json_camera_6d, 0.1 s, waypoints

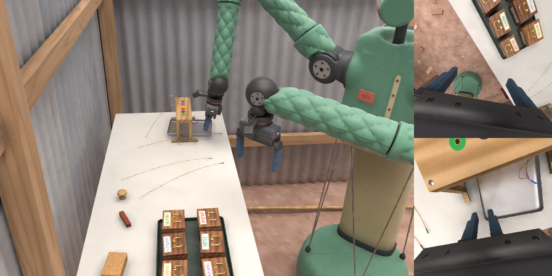R -4 -52 1911, -25 84 48, 2 -49 87, 22. L 145 64 1217, 0 87 49, -76 -32 56, 110. Camera 1740, 0 -87 -49
{"right": {"position": [-0.004, -0.052, 1.911], "rotation": [-0.968, -0.228, -0.103, 0.022, -0.487, 0.873], "gripper": 0.022}, "left": {"position": [0.145, 0.064, 1.217], "rotation": [-0.646, 0.370, -0.668, -0.763, -0.315, 0.564], "gripper": 0.110}}

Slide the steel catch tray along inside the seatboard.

{"right": {"position": [-0.010, -0.035, 1.922], "rotation": [-0.983, -0.169, -0.067, 0.023, -0.481, 0.876], "gripper": 0.022}, "left": {"position": [0.143, 0.064, 1.218], "rotation": [-0.647, 0.370, -0.667, -0.763, -0.316, 0.564], "gripper": 0.110}}
